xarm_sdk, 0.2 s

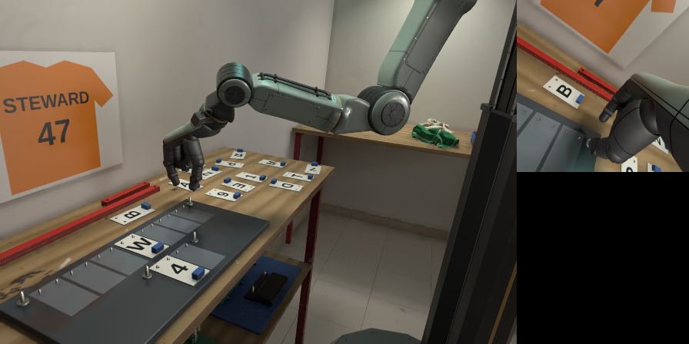R 645 171 76, -1 0 -100, 93 -37 -1, 18, tips 19 30 149, 20 82 150, 8 52 89, -14 49 80. Base. Camera 349 906 381, 15 -93 -33, -98 -18 6
arm.set_servo_cartesian([644.9, 171.1, 76.3, -179.5, 0.0, 68.4])
arm.set_gripper_position(131)
arm.move_thumb(19.0, 30.1, 148.7)
arm.move_index(20.0, 81.8, 150.3)
arm.move_middle(7.6, 52.1, 89.2)
arm.move_ring(-13.8, 48.6, 79.6)
base.move(0.0, 0.0, 0.0)

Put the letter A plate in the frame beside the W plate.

arm.set_servo_cartesian([654.0, 106.9, 76.2, -180.0, 0.0, 67.4])
arm.set_gripper_position(128)
arm.move_thumb(19.2, 30.2, 148.7)
arm.move_index(19.7, 81.1, 150.2)
arm.move_middle(7.4, 52.3, 89.5)
arm.move_ring(-13.9, 48.7, 79.0)
